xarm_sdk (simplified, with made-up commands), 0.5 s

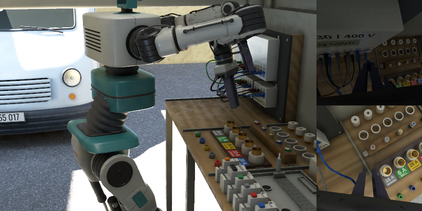R 424 -204 100, 15 -23 -96, -85 -53 -1, 18. L 556 -132 214, 16 -37 -92, -32 -90 31, 10. Base. Camera -511 -1349 540, 44 85 -29, 88 -47 -1
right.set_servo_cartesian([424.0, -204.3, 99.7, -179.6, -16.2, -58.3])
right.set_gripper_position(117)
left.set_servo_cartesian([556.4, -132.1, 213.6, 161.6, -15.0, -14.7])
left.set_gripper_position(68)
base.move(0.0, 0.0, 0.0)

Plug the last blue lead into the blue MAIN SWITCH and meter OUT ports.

right.set_servo_cartesian([394.3, -201.1, 84.2, -179.8, -16.0, -69.6])
left.set_servo_cartesian([571.5, -138.9, 199.3, 161.4, -15.1, -14.7])
left.set_gripper_position(2)
base.move(0.1, 0.0, 0.0)
